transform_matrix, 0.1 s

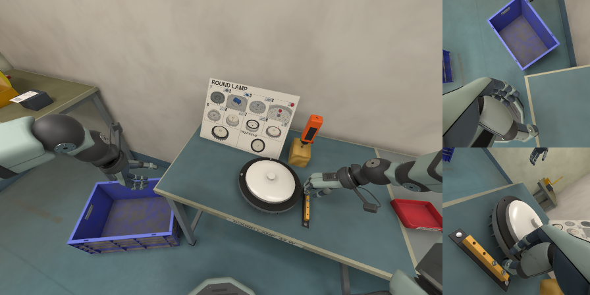R 395 -335 916, 2 4 -100, 41 91 5, 5, tips 12 27 105, 13 51 105, 6 37 62, -8 34 55. L 456 203 1002, 28 -71 -65, 10 -65 75, 56, tips 13 -5 104, 17 -74 105, 3 -74 105, -11 -74 102. Base. Camera 132 -6 1455, 68 -4 -73, -7 -100 0
right matrix: -0.912 0.409 0.019 0.395 0.410 0.911 0.044 -0.335 0.001 0.049 -0.999 0.916; gripper: 0.005; thumb: 0.012 0.027 0.105; index: 0.013 0.051 0.105; middle: 0.006 0.037 0.062; ring: -0.008 0.034 0.055
left matrix: 0.955 0.103 0.279 0.456 0.277 -0.648 -0.709 0.203 0.108 0.754 -0.647 1.002; gripper: 0.056; thumb: 0.013 -0.005 0.104; index: 0.017 -0.074 0.105; middle: 0.003 -0.074 0.105; ring: -0.011 -0.074 0.102
base: 0.000 0.000 0.000

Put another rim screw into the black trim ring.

right matrix: -0.912 0.411 0.015 0.391 0.411 0.911 0.043 -0.338 0.004 0.045 -0.999 0.894; middle: 0.005 0.037 0.062
left matrix: 0.955 0.104 0.278 0.458 0.277 -0.647 -0.710 0.203 0.106 0.756 -0.646 1.001; index: 0.018 -0.074 0.105; middle: 0.003 -0.073 0.105; ring: -0.010 -0.074 0.102
